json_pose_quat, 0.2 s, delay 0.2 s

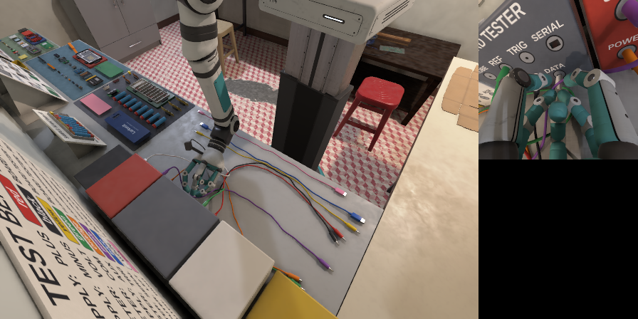R 590 41 40, 87 34 -36, -31 -20 -93, 21, tips 0 -29 147, 26 -9 146, 4 5 146, 12 -17 93, -8 -4 146. Base. Camera 717 393 669, -40 -44 -80, -72 70 -3
{"arm": {"position": [0.590, 0.041, 0.040], "rotation": [0.454, -0.699, 0.440, -0.335], "gripper": 0.021, "thumb": [0.000, -0.029, 0.147], "index": [0.026, -0.009, 0.146], "middle": [0.004, 0.005, 0.146], "ring": [0.012, -0.017, 0.093], "little": [-0.008, -0.004, 0.146]}, "base": [0.000, 0.000, 0.000]}

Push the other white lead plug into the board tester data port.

{"arm": {"position": [0.599, 0.041, 0.041], "rotation": [0.450, -0.701, 0.436, -0.340], "gripper": 0.020, "index": [0.027, -0.009, 0.146], "middle": [0.004, 0.000, 0.144], "little": [-0.006, -0.002, 0.145]}}
